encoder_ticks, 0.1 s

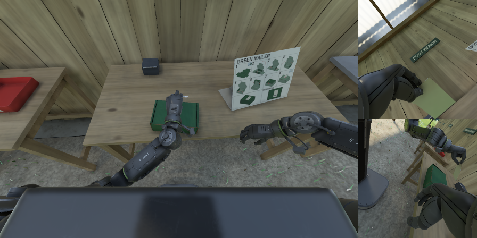R joints 95 93 -123 124 -78 46 123, 323 -308 961, -2 -8 -100, 25 97 -8, 35, tips 12 15 104, 18 63 105, 3 63 105, -11 64 102, -23 65 92. L joints 7 12 -49 115 -70 -48 71, 498 -3 1055, 88 -8 -47, -47 4 -88, 0, tips 13 -37 103, 20 -44 105, 5 -43 105, -9 -36 47, -18 -35 43. Torso joints 819. Base. Head 0 58. Camera 120 -2 1475, 53 0 -85, 0 -100 0
3134,3105,648,3462,1164,2573,3445,35,12,15,104,18,63,105,3,63,105,-11,64,102,-23,65,92,2128,2187,1488,3360,1251,1498,2857,0,13,-37,103,20,-44,105,5,-43,105,-9,-36,47,-18,-35,43,819,0,0,2048,2048,2707

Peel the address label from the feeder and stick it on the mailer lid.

3134,3102,648,3459,1166,2572,3444,35,13,15,104,18,63,106,3,62,105,-11,64,102,-23,65,92,2130,2186,1489,3358,1252,1499,2857,0,16,-62,89,15,-26,95,3,-26,94,-9,-36,47,-18,-35,43,819,0,0,2048,2047,2707
